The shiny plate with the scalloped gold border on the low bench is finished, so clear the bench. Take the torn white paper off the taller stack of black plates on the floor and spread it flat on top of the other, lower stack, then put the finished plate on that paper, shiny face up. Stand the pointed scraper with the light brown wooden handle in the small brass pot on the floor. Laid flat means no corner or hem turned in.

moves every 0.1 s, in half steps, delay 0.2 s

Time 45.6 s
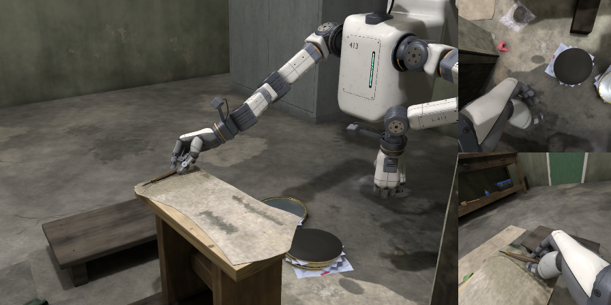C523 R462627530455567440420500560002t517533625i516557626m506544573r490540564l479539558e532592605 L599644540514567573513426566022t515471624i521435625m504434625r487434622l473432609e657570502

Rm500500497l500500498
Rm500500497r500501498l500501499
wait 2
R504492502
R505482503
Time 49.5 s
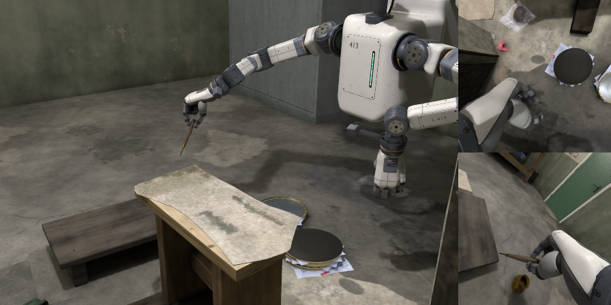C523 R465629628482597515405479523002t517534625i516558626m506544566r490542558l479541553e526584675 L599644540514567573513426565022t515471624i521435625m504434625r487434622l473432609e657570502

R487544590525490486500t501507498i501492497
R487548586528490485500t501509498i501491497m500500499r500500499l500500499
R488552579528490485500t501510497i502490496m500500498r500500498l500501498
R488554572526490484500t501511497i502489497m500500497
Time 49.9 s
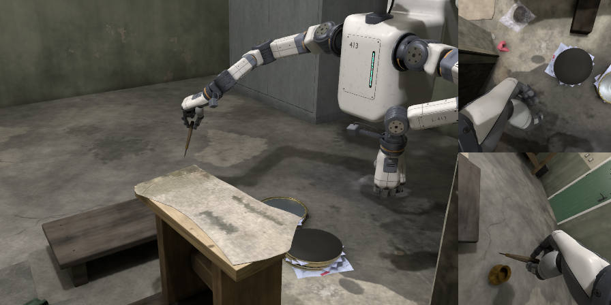C523 R463638648491594533402487513002t517534625i516557625m506544566r490542559l478541553e530579683 L599644540514567573513426565022t515471624i521435625m504434625r487434622l473432609e657570502

R486556562524492483500t501512496i502488496r500501498
R486556549517494489500
R488552541510496494500
R489550530505498498500m500501499
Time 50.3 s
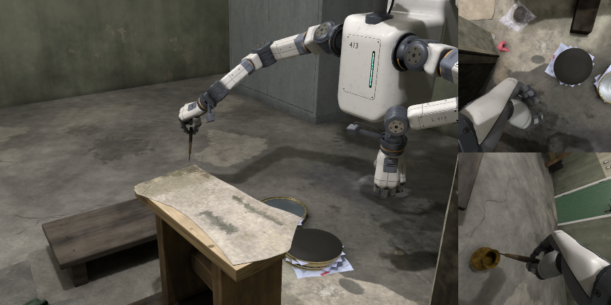C523 R460650664500587550400498504001t517534624i516557626m506544563r490543557l478542551e531581683 L599644540515567573513426566022t515471624i521435625m504434625r487434622l473432609e657570502

R488546519
R494528508
Rt501510497i502490496l500500499
Rt501509498i502491497
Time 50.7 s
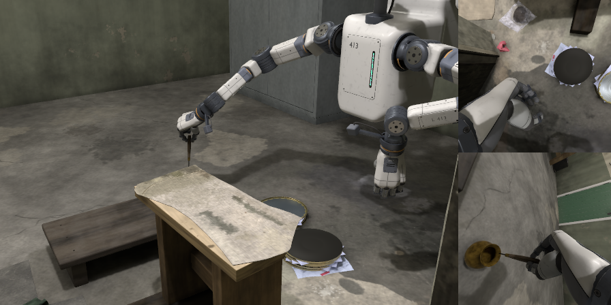C523 R458661670501585553400499503002t517534624i516557626m506545563r490543556l478542551e530586680 L599644540515567573513426566022t515471624i521435625m504434625r487434622l473432609e657570502

Rt500505499i501494498m500499501l501500500
R500502500m500499502r500499501l501499502
R505510498m500499503r500499502
R513520497l500499502
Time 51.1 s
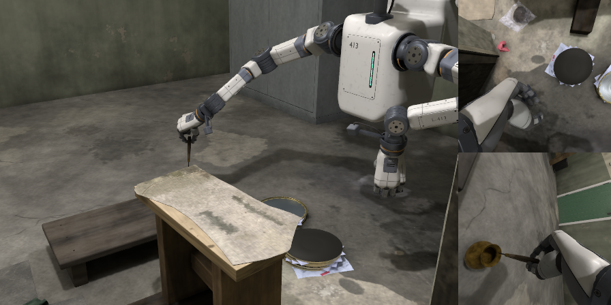C523 R458661670500585553400499503002t517534625i516557626m506545563r490543556l478542551e530586680 L599644540515567573513426566022t515471624i521435625m504434625r487434622l473432609e657570502

R510528498
R504534497
R501540498
R500544500
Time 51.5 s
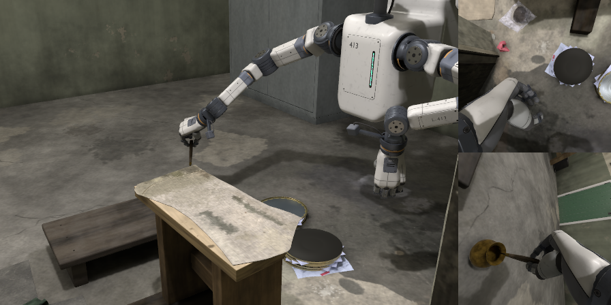C523 R459666670500585553400499503002t517533625i516557626m506544566r490542558l478540553e531588679 L599644540514567573513426566022t515471624i521435625m504434625r487434622l473432609e657570502

R500546500
R500546500
R500544500e496520473
R500538500m500500501r500499501l501500501
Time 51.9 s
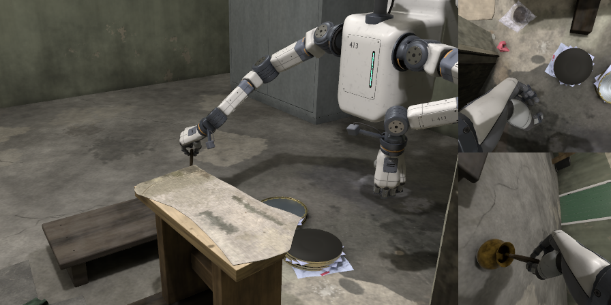C523 R460675670501585553400499503002t517533625i516557626m506544566r490542558l478540553e531593674 L599644540515567573513426566022t515471624i521435625m504434625r487434622l473432609e657570502

R498528499
R500522500
R500520500
R502518501
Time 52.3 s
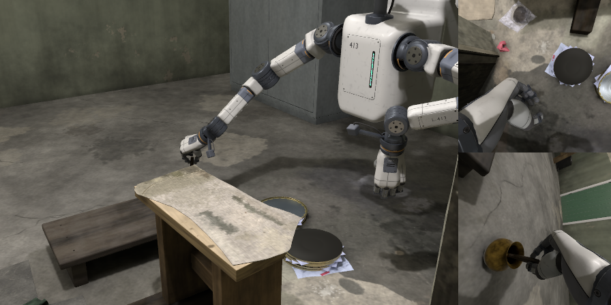C523 R459683670500585553400499503002t517533625i516557626m507544566r490541559l479540554e530598669 L599644540515567573513426566022t515471624i521435625m504434625r487434622l473432609e657570502

R503512499t501507498
Rt501506498
Rt502507498i501493498
Rt502509498i501492498m500500499r500501499l500500499
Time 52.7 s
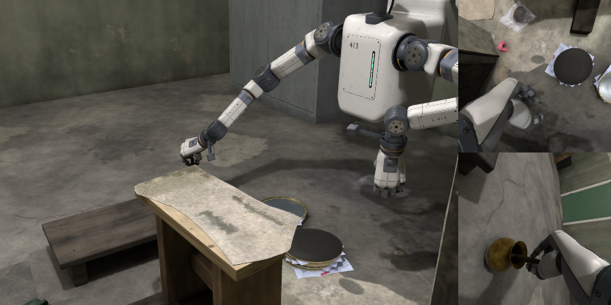C523 R460686670500585553400499503002t516533625i516557625m507544566r490541559l479540554e531600666 L599644540514567573513426566022t515471624i521435625m504434625r487434622l473432609e657570502

Rt501510497i501491497m500500498r500501498l500501498
Rt501511497i501490497m500500497
Rt502512497i502489496m500501498r499501498
Rt502512496i502488495l500501499
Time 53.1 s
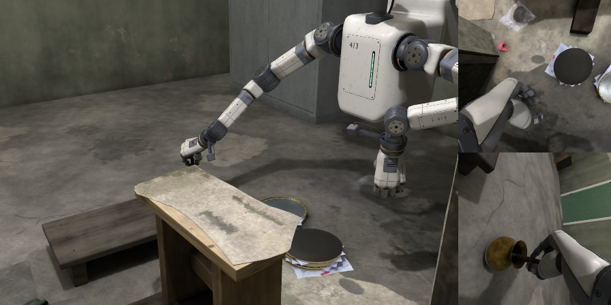C523 R460686670500585553400499503002t517534625i516557626m507544565r490542558l478541553e531600666 L599644540514567573513426566022t515471624i521435625m504434625r487434622l473432609e657570502

Rm500500499
Ri502489496m500500499r500500499
R499502502t501510497i501492497
Rt501507498i501494498
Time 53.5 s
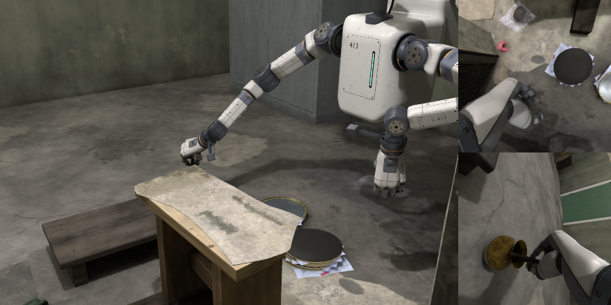C523 R460686670500585553400499503002t517534625i516556625m507545563r490543557l478542551e531600666 L599644540514567573513426565022t515471624i521435625m504434625r487434622l473432609e657570502

Rm500499501r500500501l501499501
Rm500499502
Rt500506499i501494499m500499503r500499502l501499502
hold
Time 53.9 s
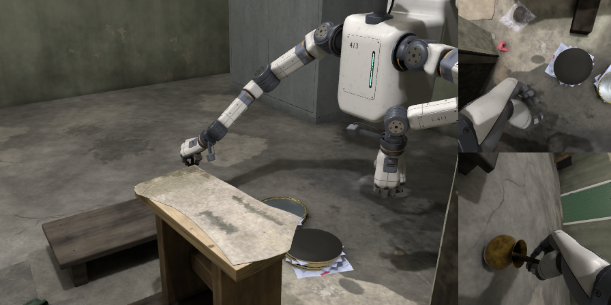C523 R460686670500585553400499503002t517534624i516557625m507545563r490543557l478542552e531600666 L599644540514567573513426566022t515471624i521435625m504434625r487434622l473432609e657570502

hold
Rm500500501r500500501
hold
hold
